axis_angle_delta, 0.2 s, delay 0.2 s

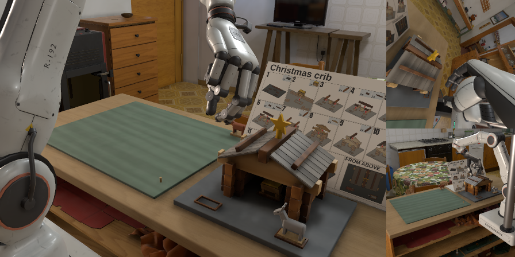R 522 -37 225, -35 15 -92, -34 -94 -2, 27, tips 21 42 177, 34 90 178, 9 91 178, -14 57 94, -30 56 85. Base. Camera -101 -455 502, 72 57 -39, 62 -78 1

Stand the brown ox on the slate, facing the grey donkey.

position: 3.1 4.3 0.5; rotation: 0.01 -0.04 1.00 17.1; gripper: 2.7; thumb: 0.0 0.1 0.0; ring: 0.0 0.0 0.0; little: 0.0 0.0 0.0
base: 0.0 0.0 0.0
